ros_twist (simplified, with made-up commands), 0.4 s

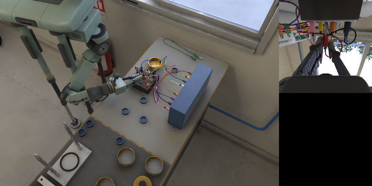R 535 -174 1005, 67 73 -12, -74 68 -1, 12. Base. Camera 808 -895 1963, -20 54 -82, 95 31 -3

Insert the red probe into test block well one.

twist: {linear: {x: 0.000, y: 0.000, z: -0.065}, angular: {x: -0.02, y: 0.03, z: 0.00}}
gripper: {position: 0.000}
cmd_vel: {linear: {x: 0.000, y: 0.000}, angular: {z: 0.000}}
